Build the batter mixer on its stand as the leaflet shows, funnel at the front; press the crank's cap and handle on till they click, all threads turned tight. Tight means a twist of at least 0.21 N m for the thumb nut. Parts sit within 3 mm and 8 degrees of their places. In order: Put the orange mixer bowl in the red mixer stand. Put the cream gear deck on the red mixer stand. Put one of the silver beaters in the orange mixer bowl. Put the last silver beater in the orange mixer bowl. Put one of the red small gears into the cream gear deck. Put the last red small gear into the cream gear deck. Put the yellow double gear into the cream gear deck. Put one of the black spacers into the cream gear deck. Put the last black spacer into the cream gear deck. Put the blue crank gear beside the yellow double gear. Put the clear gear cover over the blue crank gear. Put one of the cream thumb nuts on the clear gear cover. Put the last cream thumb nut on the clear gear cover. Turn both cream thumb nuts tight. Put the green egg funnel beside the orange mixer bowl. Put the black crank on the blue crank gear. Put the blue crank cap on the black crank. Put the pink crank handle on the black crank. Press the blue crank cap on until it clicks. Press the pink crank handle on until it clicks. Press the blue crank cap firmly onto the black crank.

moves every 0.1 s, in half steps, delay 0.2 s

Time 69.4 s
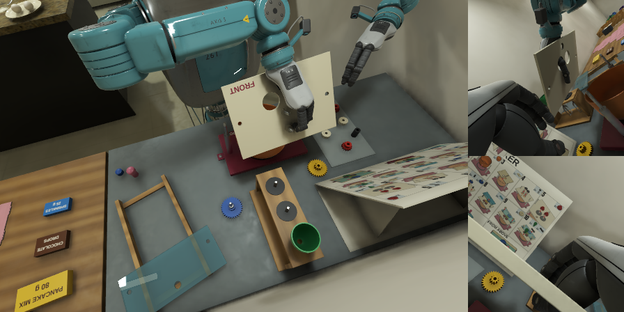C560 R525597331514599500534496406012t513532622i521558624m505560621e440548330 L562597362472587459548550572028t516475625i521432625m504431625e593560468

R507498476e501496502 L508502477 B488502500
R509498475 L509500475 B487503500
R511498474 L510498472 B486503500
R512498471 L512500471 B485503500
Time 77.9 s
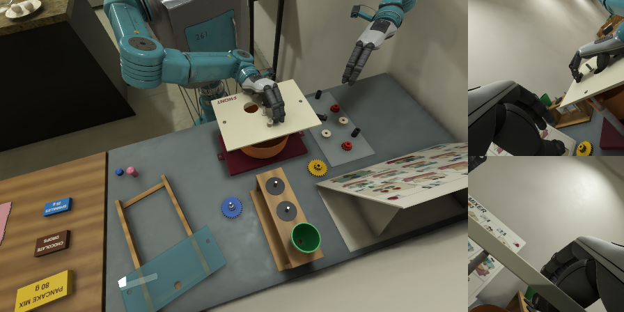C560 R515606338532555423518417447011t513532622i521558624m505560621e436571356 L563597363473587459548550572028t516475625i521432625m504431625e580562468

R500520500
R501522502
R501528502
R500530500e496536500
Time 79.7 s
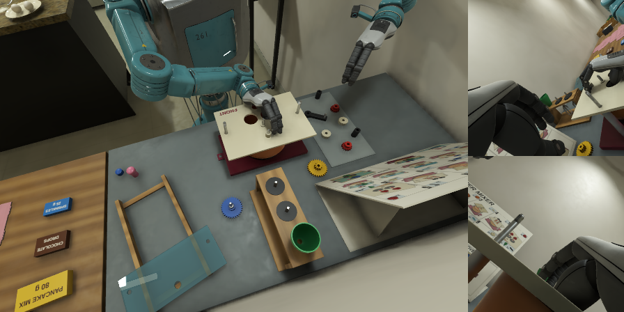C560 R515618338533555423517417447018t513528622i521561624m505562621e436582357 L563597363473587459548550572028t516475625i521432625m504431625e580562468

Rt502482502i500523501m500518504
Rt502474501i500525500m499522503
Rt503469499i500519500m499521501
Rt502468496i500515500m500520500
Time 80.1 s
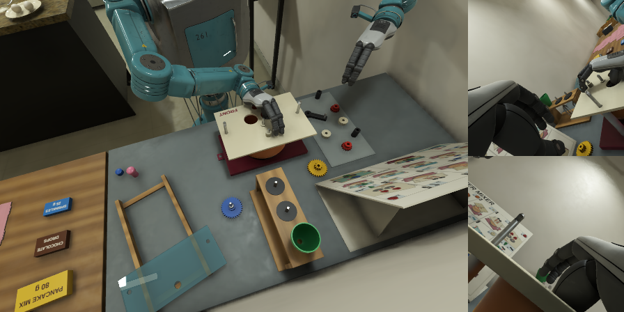C560 R515618338533555423517417447052t515514624i521582625m505579625e436582357 L563597363472587459548549572028t516475625i521432625m504431625e580562468

Rt503470493i500512501m500519500
Rt502477492i500513499m500514500
Rt501486493
Rt500493496
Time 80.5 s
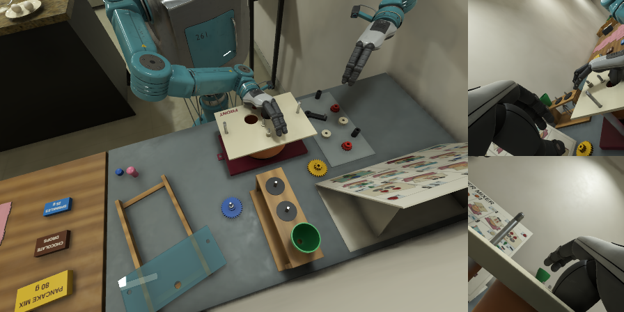C560 R515618337533556424517417447096t517479619i521602625m504604625e436581357 L563597362473587459548549572028t516475625i521432625m504431625e580562468

R499502507t501499499
Rt501502501
Rt501505502
R499502507500500500500t500505502e498516501
R501502506500502500500t500506503e496522502
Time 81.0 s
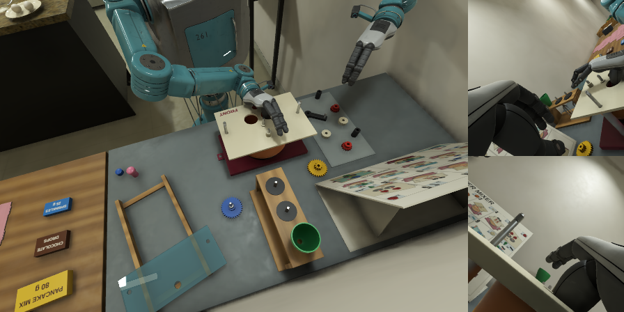C560 R515618337533556423517417447096t519479619i521606624m504606625e436581357 L563597363473587459548549572028t516475625i521432625m504431625e580562468

R501502506501502502500t500507503e499516503
R501502506499502503500t499508503
R503500505502504504500t498506501
R502500504504504503500
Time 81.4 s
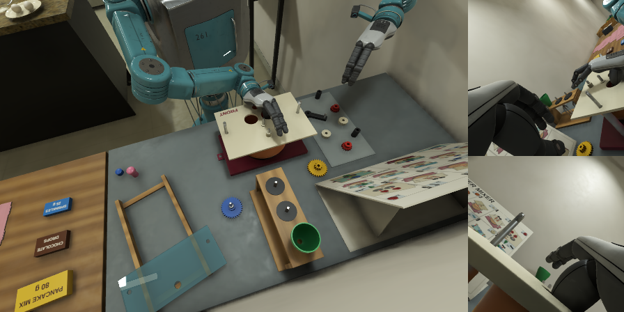C560 R515618338531557424517418446096t518489623i521606624m504606625e435584357 L563597363473587459548550572028t516475625i521432625m504431625e580562468

R501500502504504503500t499501500
R501502502505504504500t499500500
R502502499505504504500
R504500498506504503500
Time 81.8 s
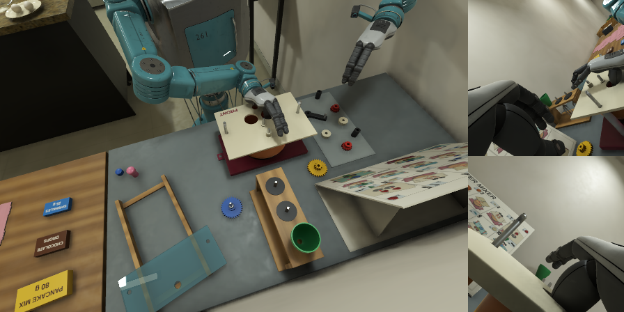C560 R515618338528560425518420442096t515493624i521606624m504606625e436584357 L563597363473587459548550572028t516475625i521432625m504431625e580562468

R501502497507504505500
R501502497509502504500t500496500
R501502497508500502500t500495499
R501502497508500502500
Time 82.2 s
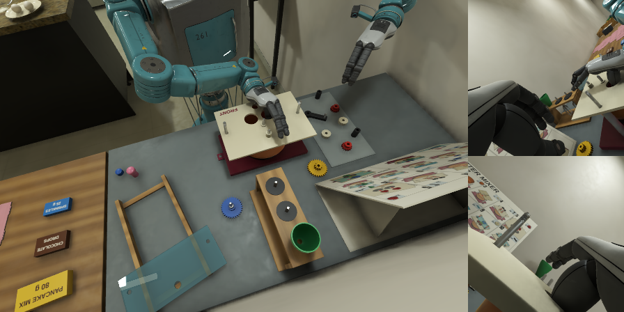C560 R515619338524565428519424438096t515492624i521606624m504606625e436584357 L563597363473587459548550572028t516475625i521432625m504431625e580562468

R501502497509502504500
R501500497509502504500t500499500
R499502498508500502500
R499502498508500502500
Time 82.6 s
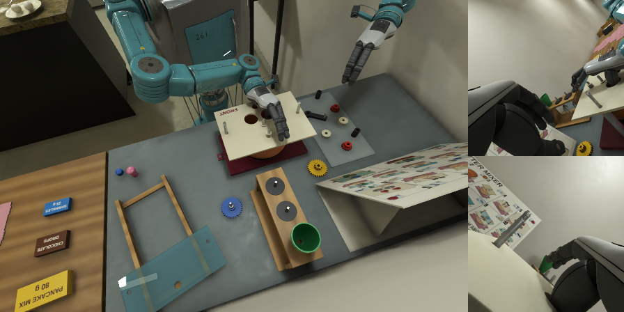C560 R516619337521571433521430432096t515487623i521606624m504606625e436583357 L563597363473587459548550572028t516475625i521432625m504431625e580562468

R500502500509500504500
R500500500509500504500
R498500501508502502500
R498498501508502502500
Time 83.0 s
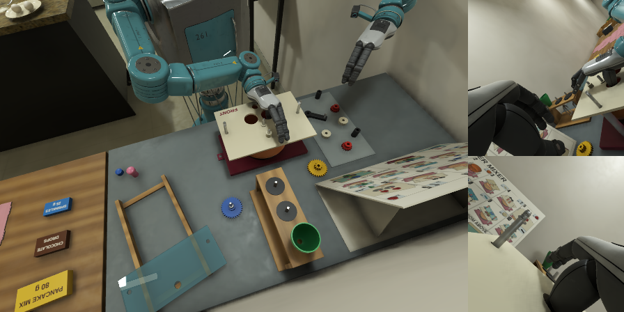C560 R515620337520575437522434428096t515488623i521606624m504606625e435583357 L563597363473587459548550572028t516475625i521432625m504431625e580562468

R500500500508500502500
R500500500510500502500e499492498
R498500501508500502500
hold
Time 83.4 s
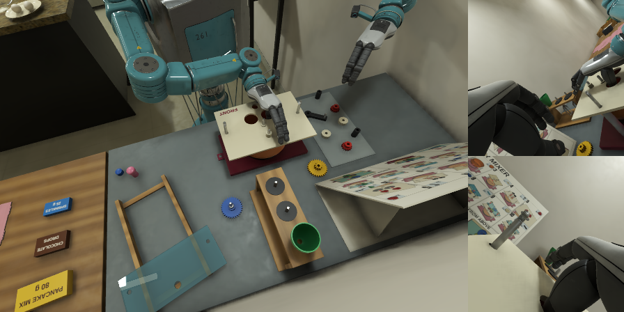C560 R515620338518580442523440424096t515488623i521606624m504606625e435582356 L563597363473587459548550572028t516475625i521432625m504431625e580562468

R500500500
hold
hold
R500494504504500503500
R498486510509502504500
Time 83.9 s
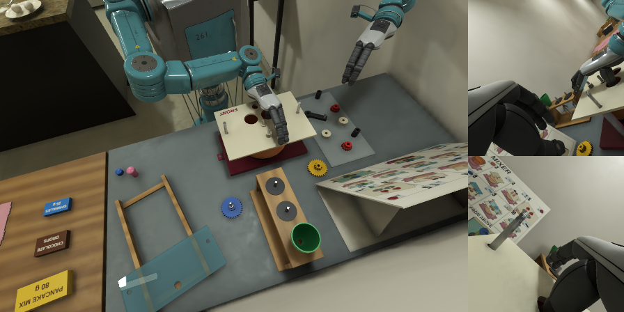C560 R515620338518580443523441423096t515488623i521606624m504606625e434581356 L563597363473587459548550572028t516475625i521432625m504431625e580562468

R498478510514502504500
R499474507516500505500
R500470504519500506500
R500468504519500506500
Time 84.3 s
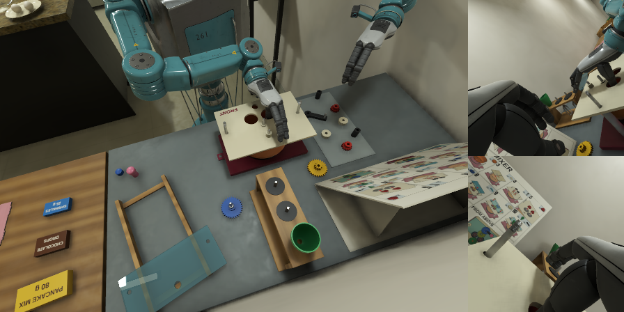C560 R515616340514586450525448418096t515488623i521606624m504606625e434579356 L563597363473587459548550572028t516475625i521432625m504431625e580562468

R498466505522500507500e496472497
R497462506524500507500
R497456506527502508500
R498454505527500508500
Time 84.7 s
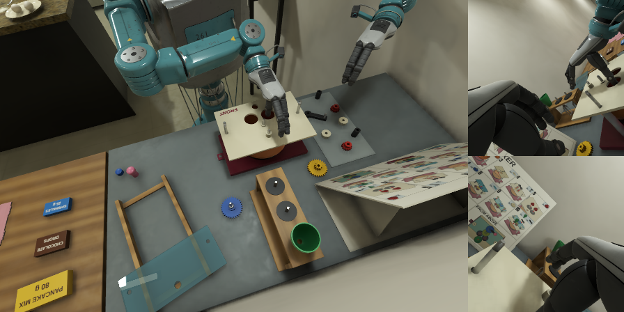C560 R514609342510593465527463411096t515488623i521606624m504606625e433574355 L563597363473587459548550572028t516475625i521432625m504431625e580561468

R500458504521500505500
R499470503514500504500
R499484503
R500494500
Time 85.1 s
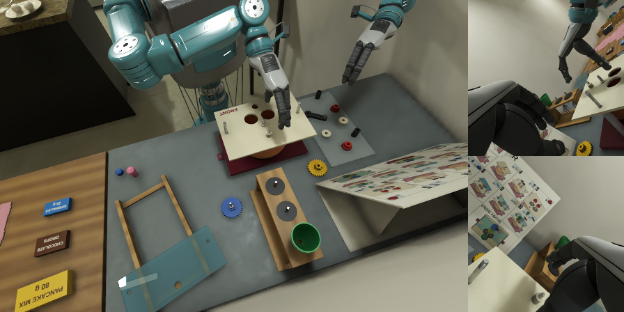C560 R514601343506598480528479406096t515488623i521606624m504606625e434569356 L563597363473587459548550572028t516475625i521432625m504431625e580562468

R500500500500500500500
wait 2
R500490500505500502500 L499500519500498500500
R499480498508500502500 L498502544500496500500
R502474499510500502500 L500502572500494500500
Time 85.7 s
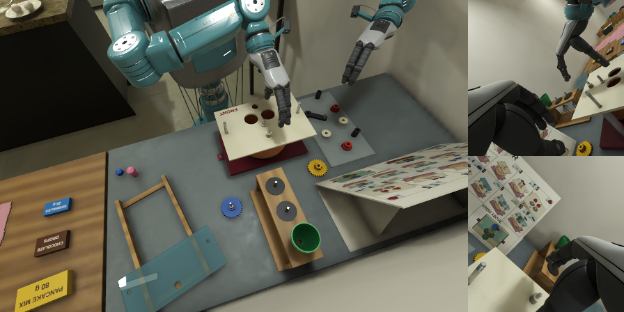C560 R514600343505598482528481406096t515488623i521606624m504606625e434568356 L562597364473587459548549573028t516475625i521432625m504431625e580561470

R502474499511500503500 L500504593500494500500
R500476500511500503500 L497504606500492500500
R500478500508500502500 L496504608500492500500
L496504608501492502500
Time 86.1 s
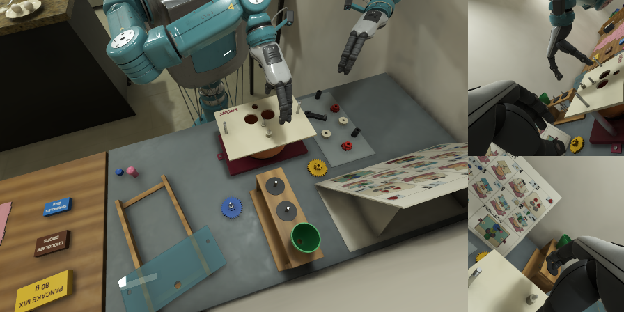C560 R514595343503599489529488405096t515488623i521606624m504606625e435566356 L562597379475587457545550574028t516475625i521432625m504431625e583561490

L497506610501492502500
R499500498 L497506610500492500500
R500498500500500500500 L498506607500492500500
L499504600501494502500
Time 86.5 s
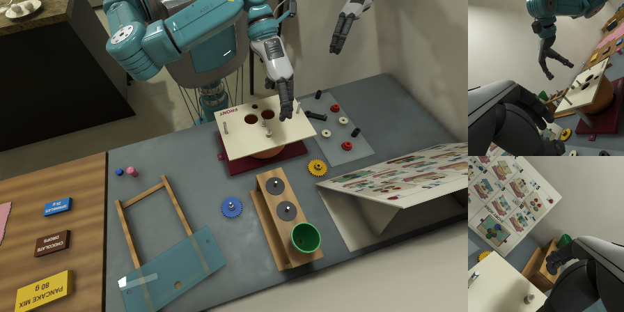C560 R514593343502600491529491405096t515488623i521606624m504606625e436565357 L562598402478586455539550577028t516475625i521432625m504431625e579568515

R500500500 L499506589503494501500
L499504566
L500502543502498499500
L502502521
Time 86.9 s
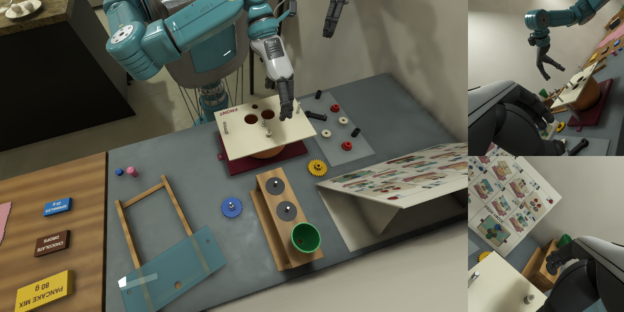C560 R514592343502600491529491405096t515488623i521606624m504606625e436565357 L561599422480586454535550579028t516475625i521432625m504431625e569581533

hold
hold
hold
hold
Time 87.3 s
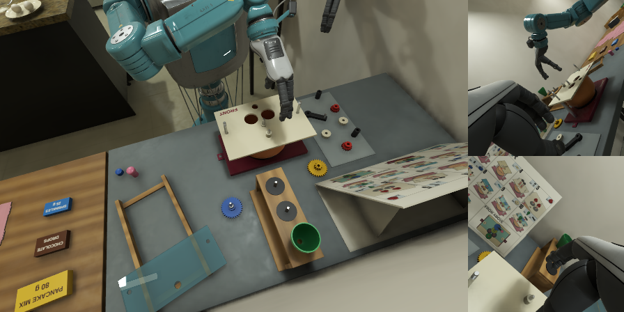C560 R514592343502600491529491405096t515488623i521606624m504606625e436565357 L561599426480587454535550579028t516475625i521432625m504431625e567582535

hold
Le499518498
Re498492501 Le501532493
Le498538492
Le498534492
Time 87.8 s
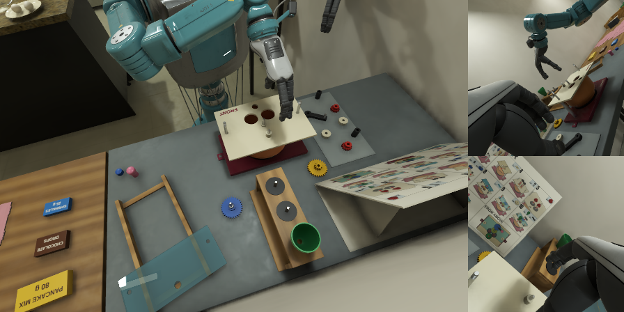C560 R514593343502600491529491405096t515488623i521606624m504606625e435564357 L562599426480587454535550579028t516475625i521432625m504431625e567586534

Le497538490
L500500500e496542488
Le497540486
Le496542484
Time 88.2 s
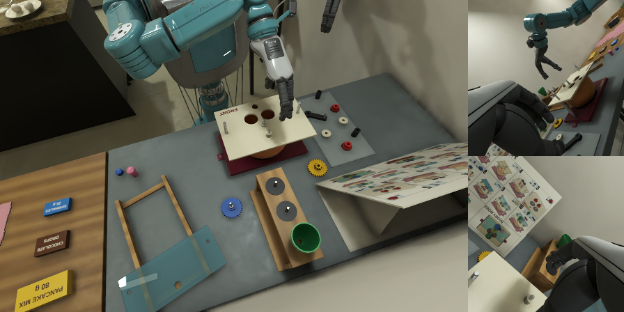C560 R514592343502600491529491405096t515488623i521606624m504606625e435564357 L562599426480587454535550579028t516475625i521432625m504431625e567594532

Le494550476
Le493552474
hold
hold
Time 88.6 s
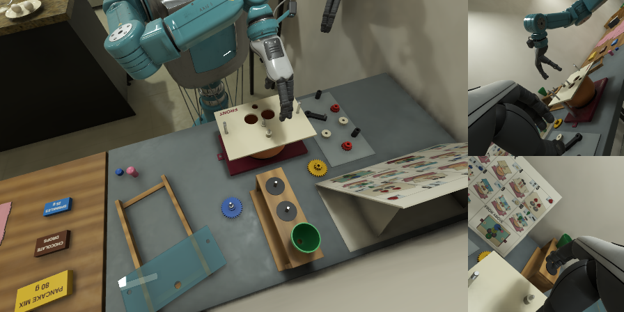C560 R514592343502600491529491405096t515488623i521606624m504606625e435564357 L562599426480587454535550579028t516475625i521432625m504431625e566603527

hold
B501500500
B508496500
B521490500
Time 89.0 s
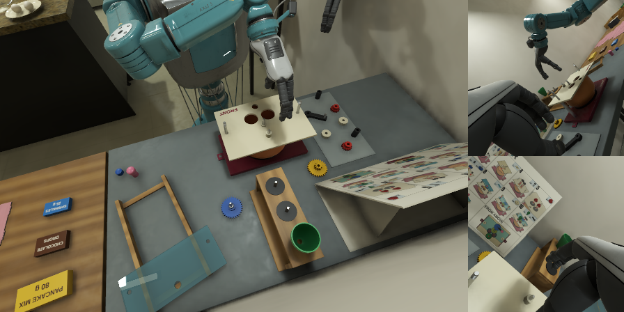C560 R514592343502600491529491405096t515488623i521606624m504606625e435564356 L562599426480587454535550579028t516475625i521432625m504431625e566604526

B535484500
L501502493501500502500 B545480500
B549478499
B547479499
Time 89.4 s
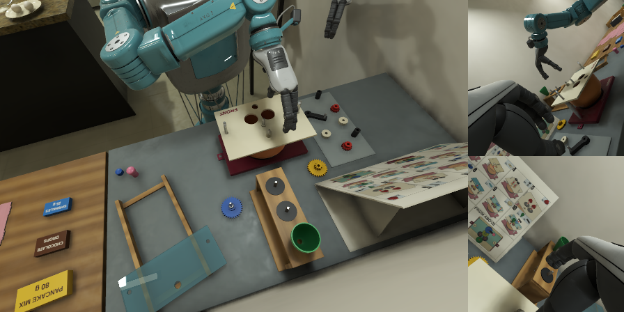C560 R515592328502600491529491405096t515488623i521606624m504606625e437564342 L563599412480587454535550579028t516475625i521432625m504431625e567604511

B539482500
B528488500
B513494500
hold
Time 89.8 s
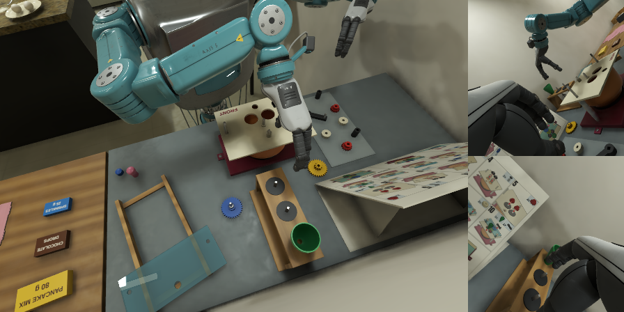C560 R518593308502600492528491405096t515488623i521606624m504606625e440564322 L566599391480587454535550579028t516475625i521432625m504431625e570604492

L498498505
hold
hold
hold
